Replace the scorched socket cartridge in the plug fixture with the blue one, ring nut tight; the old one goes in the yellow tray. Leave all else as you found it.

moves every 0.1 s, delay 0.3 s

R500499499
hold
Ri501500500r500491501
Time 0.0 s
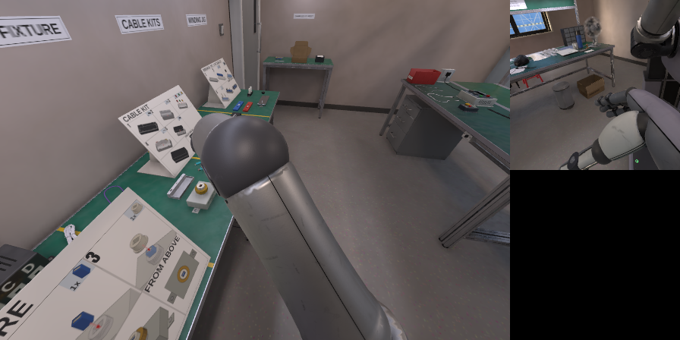C540 R515588344577556531536502407081t513490603i518589604m503590605r489590602e499533292

Rm501500500r500464495
Ri502500500m502500500r502446473
Rr502456456
Rr502480460
hold
Rr500500493
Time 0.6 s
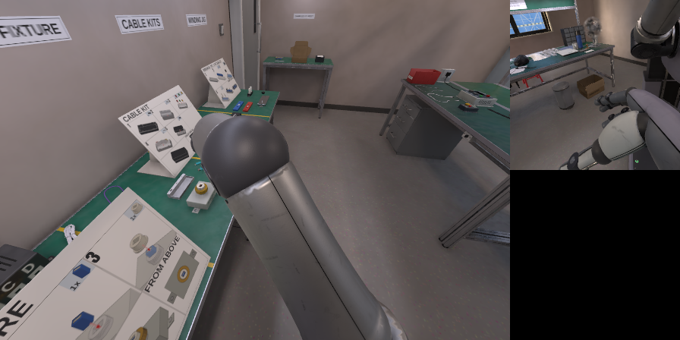C540 R515588344577556531536502407081t513490603i519589604m505590605r490543588e499533292

Rr500500497
B500498503
Rr500500499 B500492509
B499484519
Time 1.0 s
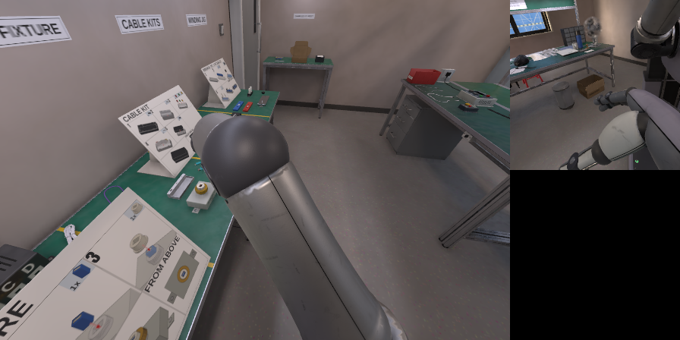C540 R515588344576556531536502407081t513489603i520589604m505590605r491534557e499533292

B499475529
B499467539
B500460547
B500453555
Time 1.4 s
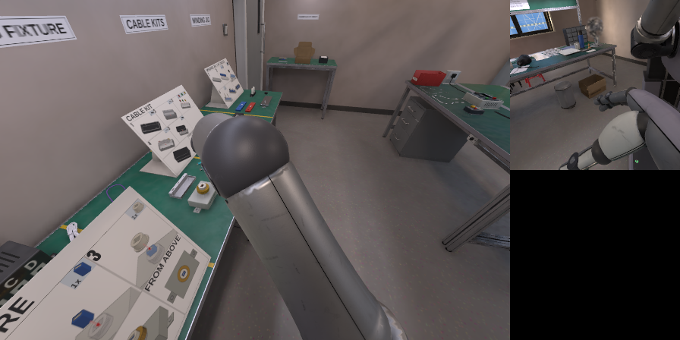C540 R515588344577556531536502407081t513489603i520589604m505590605r491534555e500533293

B500447563
B500441570
B501436575
R500500500 B501433579
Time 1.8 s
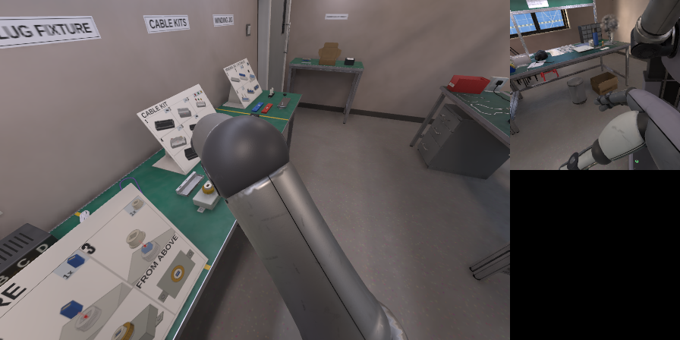C540 R515588344577556531536502407081t513489603i520589604m505590605r491534555e500533293

B501430583
B501429585
B502427586
B502428586
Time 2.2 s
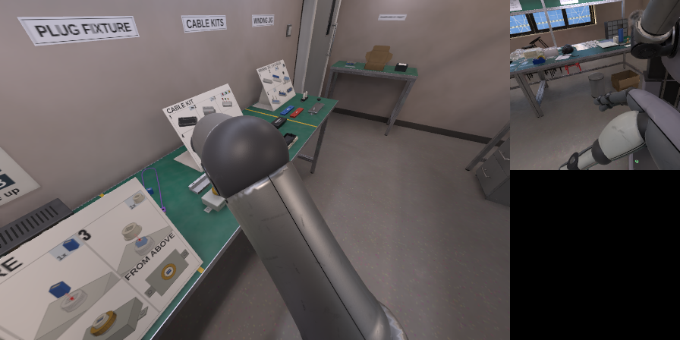C540 R515588344576556531536502407081t513489603i520589604m505590605r491534555e500533294

B502429585
B501431582
B501434578
B501438573
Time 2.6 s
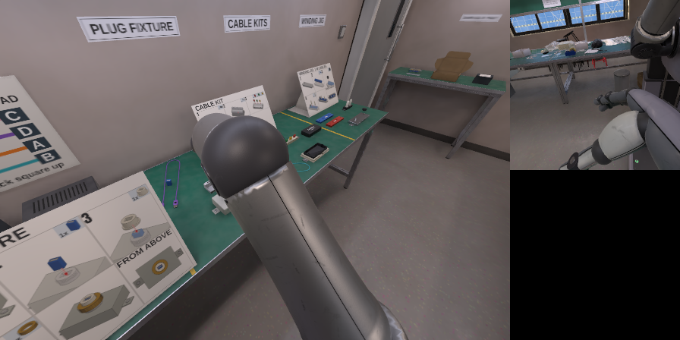C540 R515588344576556531536502407081t513489603i520589604m505590605r491534555e500533294

B501443567
B500449560
B499456553
B499463545
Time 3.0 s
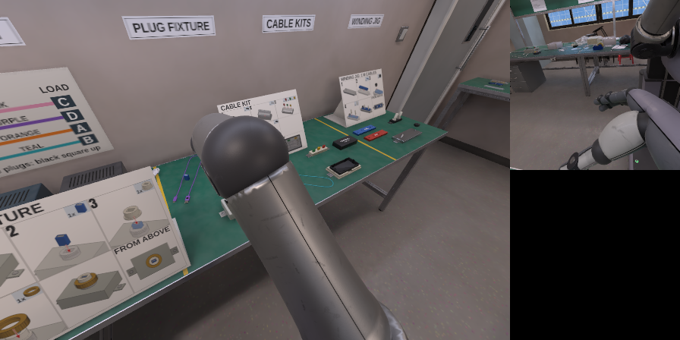C540 R515588344576556531536502407081t513489603i520589604m505590605r491534555e499533293

B499470536
B500478526
B500487516
hold
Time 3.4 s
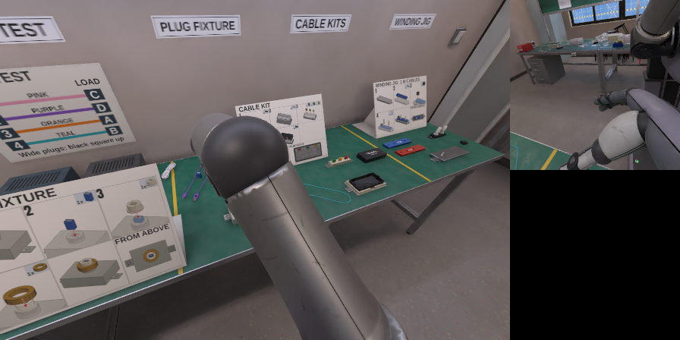C540 R514588344576556531536502407081t513489603i520589604m505590605r491534555e499533293

hold
hold
hold
hold
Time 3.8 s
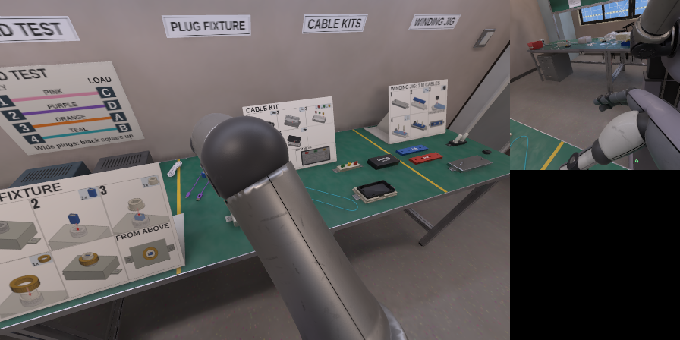C540 R515588344576556531536502407081t513489603i520589604m505590605r491534555e498533292

hold
hold
R499499499500499500500
R499500499498496499500e504498501
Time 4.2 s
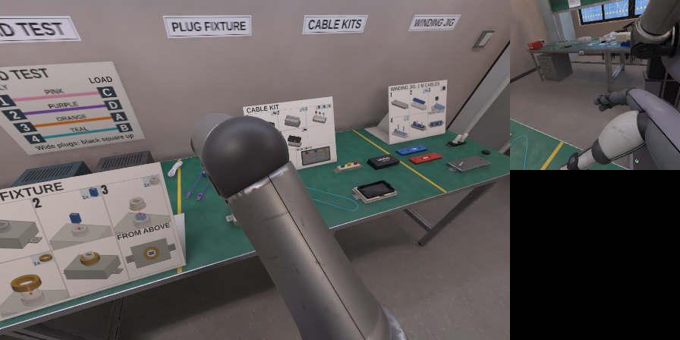C540 R515588344577556531536502407081t513489603i520589604m505590605r491534555e499533292

R498501500497490499500e507496501
R496503501494482497500
R493505501491474497500
R491507501488467495500
R490507502486463495500
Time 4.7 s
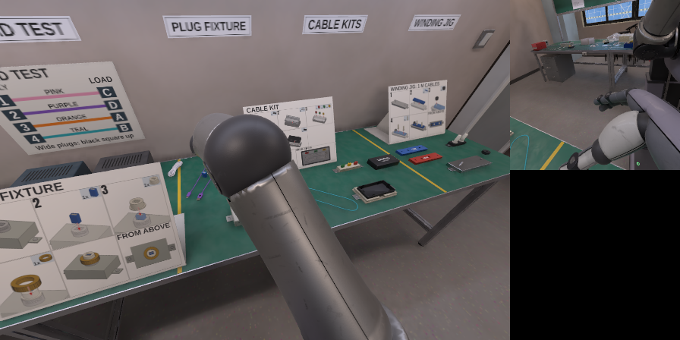C540 R514588344575556535543500410081t513489603i520589604m505590605r491534555e501532292

R491508503486461494500e508486486
R491507503486461494500e516484490
R492508504486461495500
R491507504485461495500
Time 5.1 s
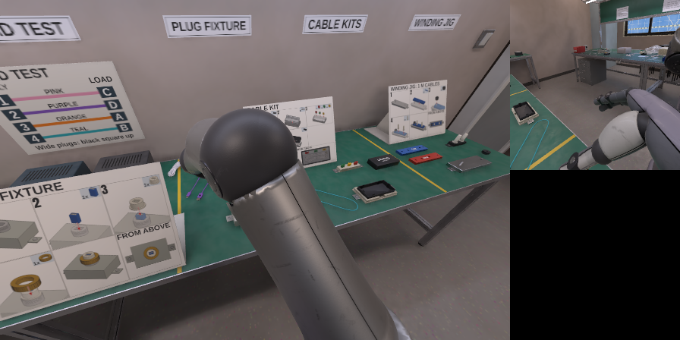C540 R511591346560559553573485434081t513489603i520589604m505590605r491534555e501528287

R491507504485461495500
R491507504486461494500
R492507505486461495500
R492508506486461495500
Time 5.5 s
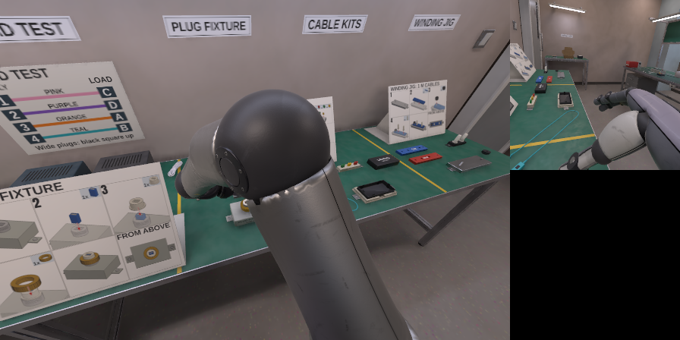C540 R507594348536567565593471478081t513489603i520589604m505590605r491534555e507523283

R491508506485461495500
R491508506485461494500
R491507506486463495500
R492506506488466496500
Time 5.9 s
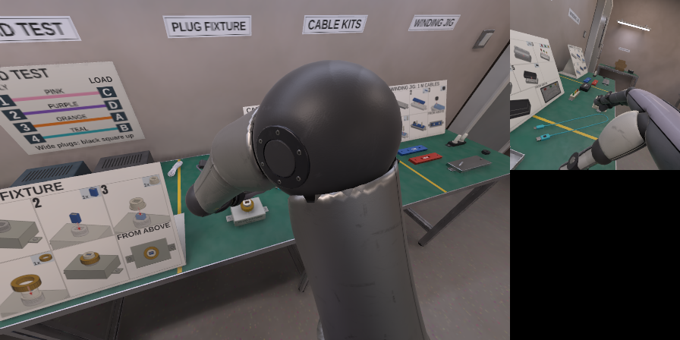C540 R504597350509576564590466528081t513489603i520589604m505590605r491534555e516518280

R494504505491473497500
R496503503493481497500
R497501501496490498500
hold
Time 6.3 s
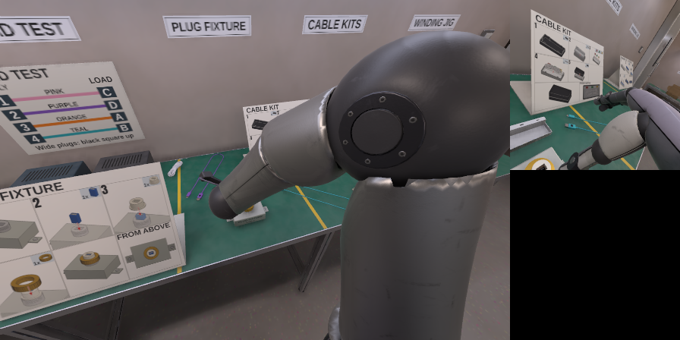C540 R500600352489586550566469568081t513489603i520589604m505590605r491534555e529516280

R499499500500499500500
hold
hold
R499503500498502500500t500504501i500494501m500496500
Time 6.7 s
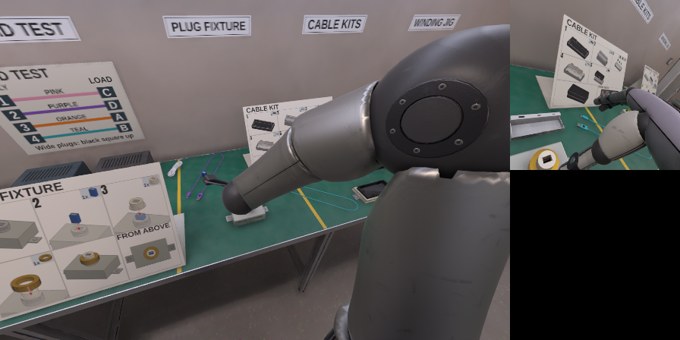C540 R499601353485589544556471577081t513489603i520589604m505590605r491534555e531516280

R497507501495505500500t500512501i500485501m500488500
R495513503491510500500t500511501m500488500
R493518505487515499500t500511500i500496500m500489500
R493523506483520499500t500504500i500497500m500495500
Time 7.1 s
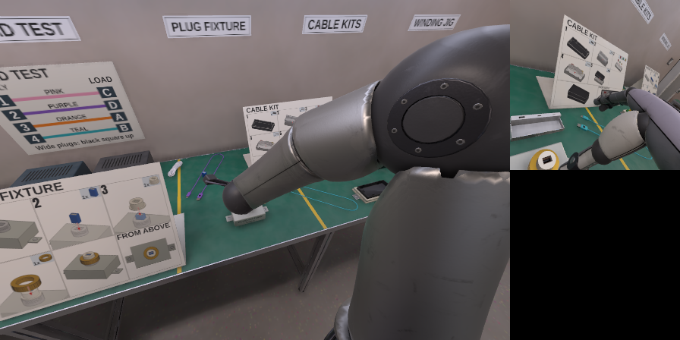C540 R499602353485589543557472577081t513492604i520585605m505587605r491534555e531516281

R492527507480522499500t500504500i500497500m500498500
R492529507479523499500t500515500i500490500m500493500r500500499
R492529507479522499500t500505500i500499500m500498500r501500500
R493527506481520499500t500498500i500502500
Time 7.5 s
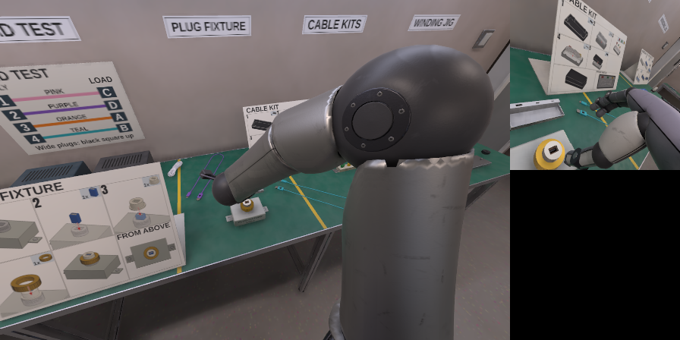C540 R498608354493595531571483569059t513503605i520575606m505575605r491534555e525521290

R494525505484517500500m500502500r500500501
R496524503489511500500
R498523501494506500500m500501500
R499520500
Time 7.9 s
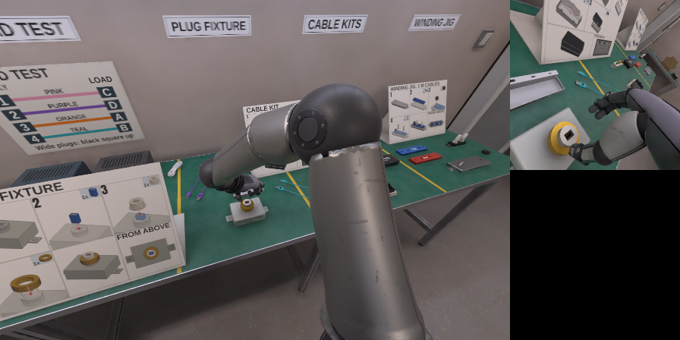C540 R495617356499599510585496553050t513510605i520572606m505572605r492534555e521529299

R499517499
R499511499
hold
hold
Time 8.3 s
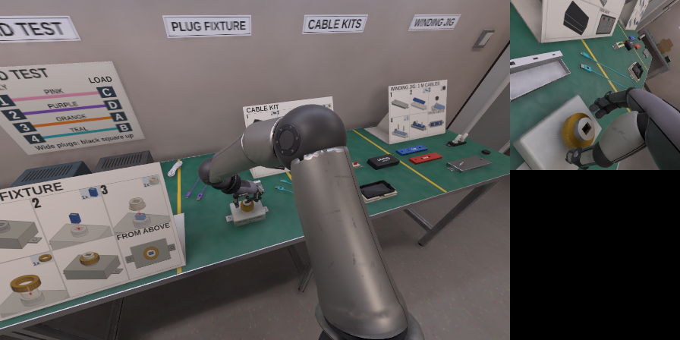C540 R495627357499600500590501544056t513505605i520573606m505573605r492534556e518537306

hold
hold
hold
hold
R499498498
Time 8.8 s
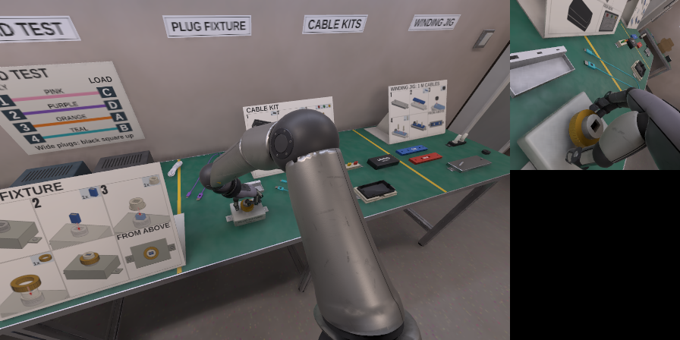C540 R494629357499600500590501544056t513505605i520573606m505574605r492534556e518538307

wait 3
R501500499500500499500
Rt500503500i500497500m500496500
Rt500511500i500489500m500488500
Ri500489500m500488500
R500499499t500510500i500489500m500488500
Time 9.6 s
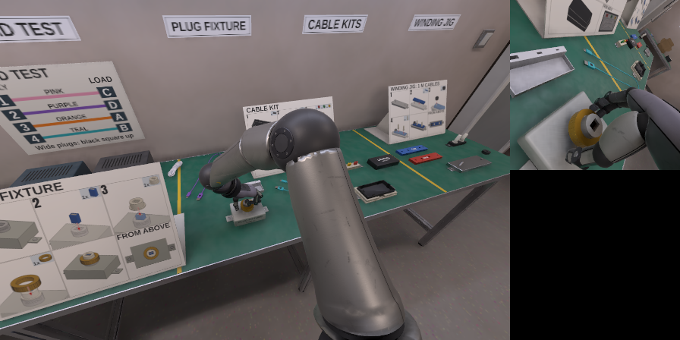C540 R494629356500600500590500544056t513505605i520573606m505574605r492534556e517537307

Rt500499500i500499500m500499500
R499499499t501511498i499494499m500495498r500500499
Rt502524495i499489498m500490496r500500497
Rt502532491i498484497m500485495
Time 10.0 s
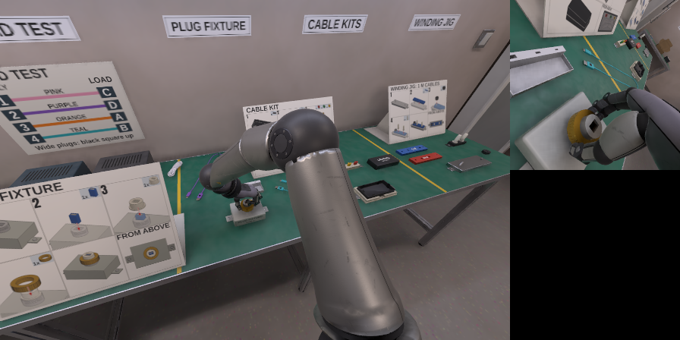C540 R495629356500600500590500544040t513512605i520565606m505564606r492534556e517537307

Rt502530491i499484496
R499499499501496500500t503532490i498482495m499483494r500500498e498497497
R499499499501490500500t503531490r500500498e500494496
R500499499500485500500i498482496r500500498
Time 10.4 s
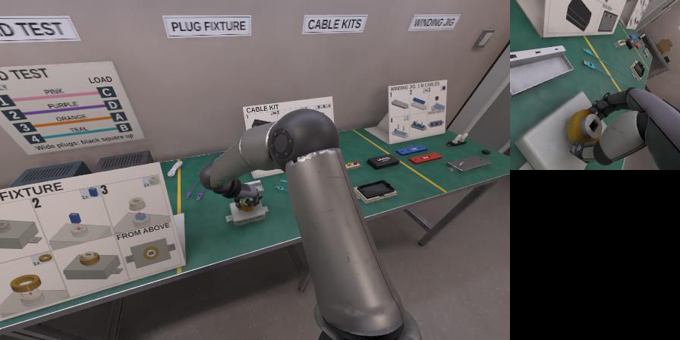C540 R495629356500600500590500544038t513514605i520565606m506564605r492534553e517537307

R500499500500481500500
R500499500500477500500t500531490r500500498
R499499500500473500500
R499498501500466500500
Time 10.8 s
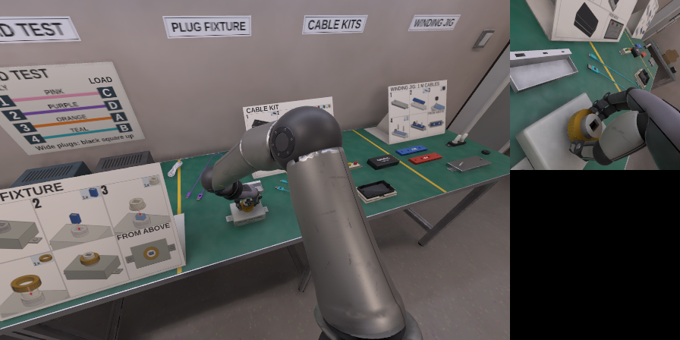C540 R495629356500600500583500556038t516514605i520565605m504563605r492534551e519536306

R499498501500458500500t495531490m502485495r500501498
R499498501501447500500e529487490
R499499501501439500500t494531490
R499499500500434499500
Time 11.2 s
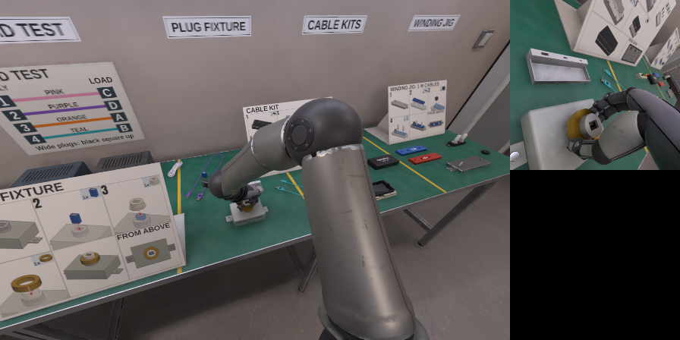C540 R495629357500600500556500583037t517514605i519565605m503562605r492534549e524532304

R500499499500433499500t501532490i498484496r500501499
R500499499500433500500
R500499500500433500500
R500499500500433500500t504532491r500501500
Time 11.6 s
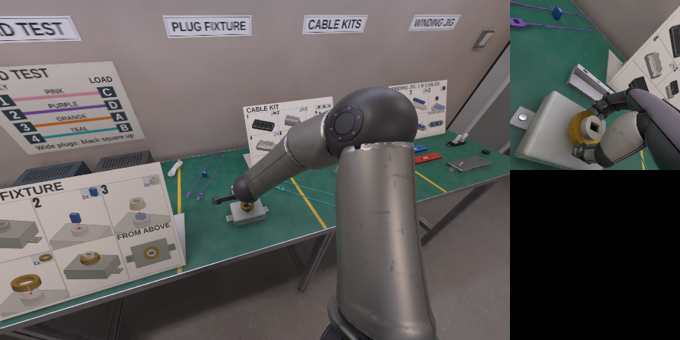C540 R495629357500600500485500599038t509513604i521563605m505563605r492535547e537529302

R500498500500432499500e491507509
R500499500500432499500
R499499500500432500500t505533490e488521522
R500499500500433500500
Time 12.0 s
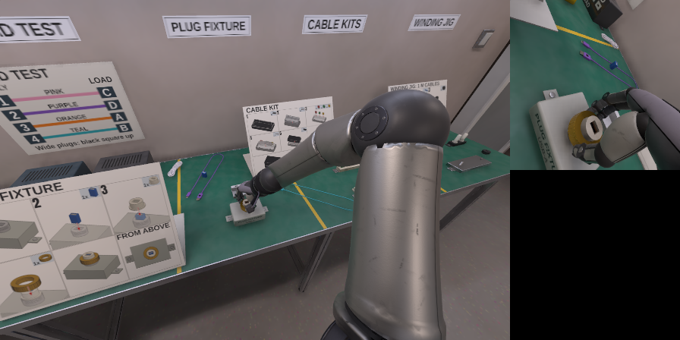C540 R494629357500600501418500557038t510513604i521563605m505563605r492536547e541531303

R499499500500435500500
R500499500500443499500
R500499500500455499500t503525494i498488498m500488497
R500499500500473500500t501509499i499496499m500496499
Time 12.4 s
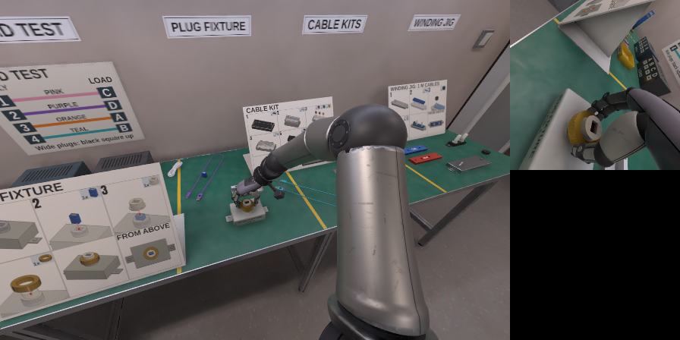C540 R494629357500600501402500480038t511513604i521564605m505563605r492536547e537539310

R500499500500487500500t499499500i500501500m500501500
Rt499498500i500501500m500502500
Rt499496500i500502500m500503500
Rt499496500i500503500m500503500
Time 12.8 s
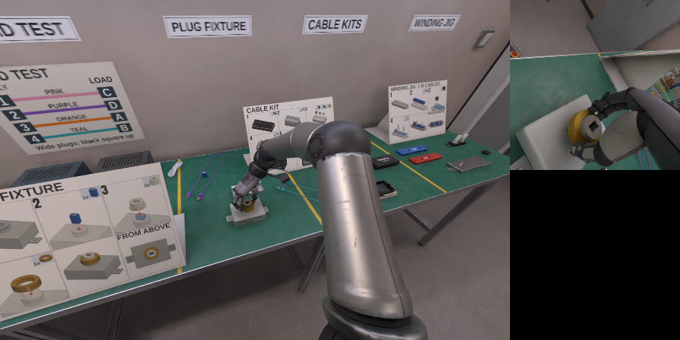C540 R495629357500600500419500442040t512512605i521566605m505565606r492536547e534546315

R499499499t500494500i499507500m500507500r500499504
Rt501497500m500505500
Ri499502500m500502500r500499504
Rt501501500i499499500r500499504
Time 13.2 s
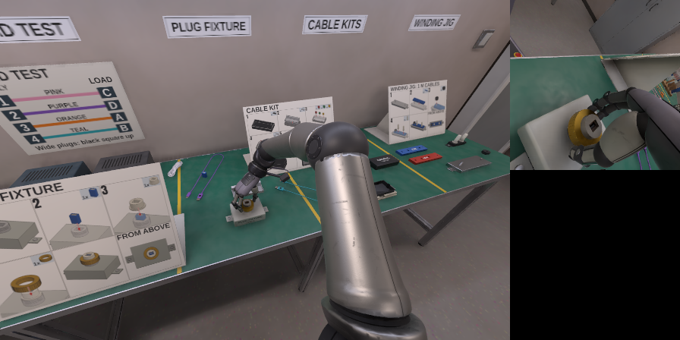C540 R495629357500600500419501441049t511508605i521570605m505569606r492536548e534546315

R499499499500502500500r500499504
R500499499500513500500i500499500e502493496
R500499499500527500500r500499502
R500499499500544500500
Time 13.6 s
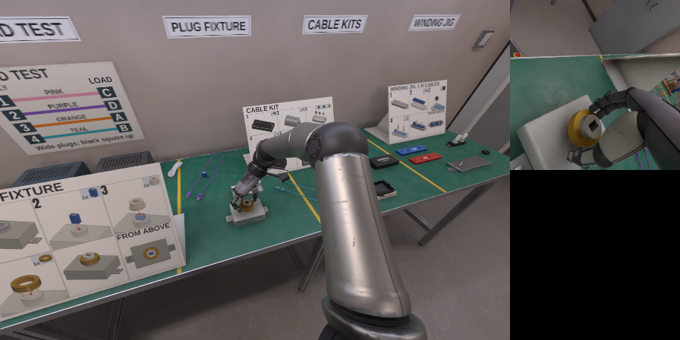C540 R494629357500600500419500442052t512507605i520572605m505571606r492534553e534546315

R500499499500557500500
R501499499500564500500e515470475
R501498498501567500500
R500498498501568500500
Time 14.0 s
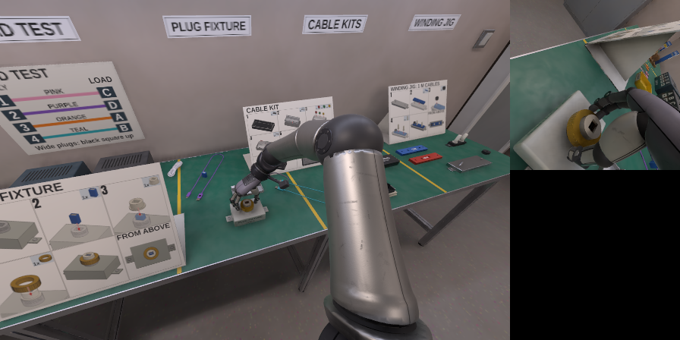C540 R494629357500600500402500482052t512507605i520572605m505571606r492534555e537539310

R501499499501568500500
R501499499500568500500
R501500499500568500500e503498497
R500499499500567499500
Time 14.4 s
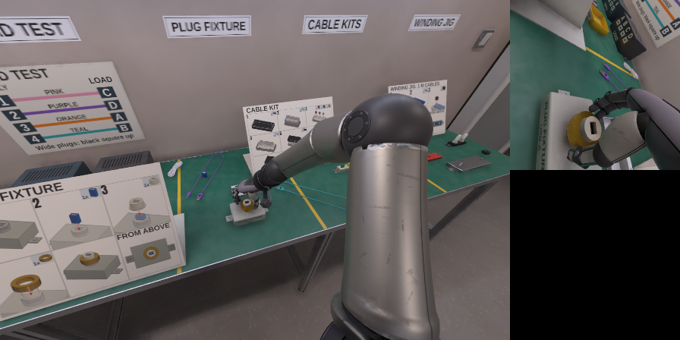C540 R494628357500600500420500559052t512507605i520572605m505571606r492534555e541530302

R500499499501567499500
R500499499501567499500e456501503
R499499499501568499500
R499499499500568499500
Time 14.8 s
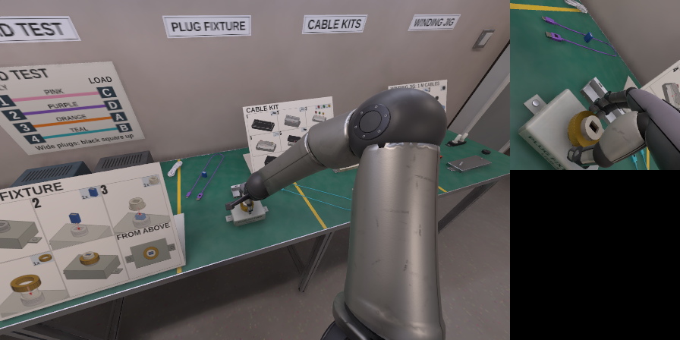C540 R494628357500600499488501599052t512507605i520572605m505571606r492534555e537529301

R499499499500566499500
R499500499500557500500
R499500499500545500500
R499500499500528500500
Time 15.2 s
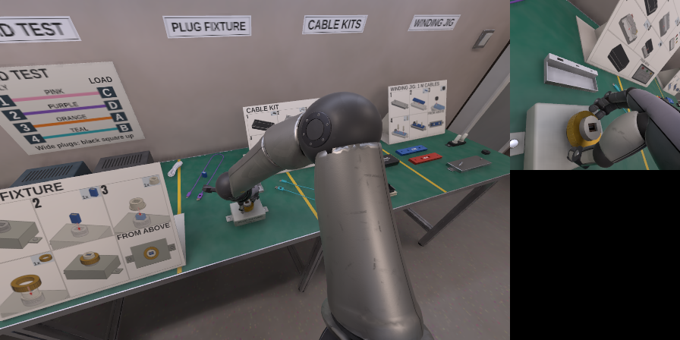C540 R495628357500600500564500576052t512507605i520572605m505571606r492534555e523533304

hold
hold
hold
Rt500504500i500496500m500495500
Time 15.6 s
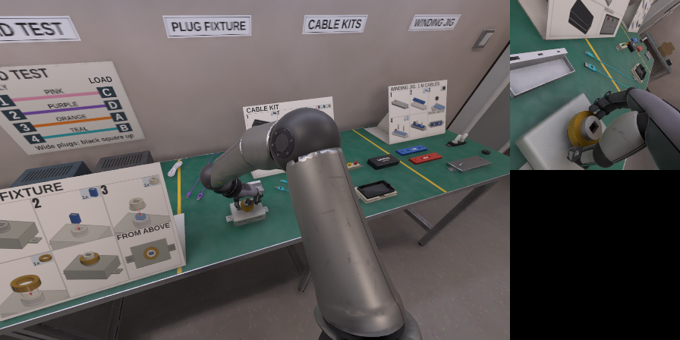C540 R495629357500600500590500543052t512507605i520572605m505571606r492534555e517537307

Rt500512500i500488500m500488500
Ri500488500
Rt500504500i500499500m500499499
Rt501511498i499498499m500497498r500500498
Rt502518497i499495499m500493497
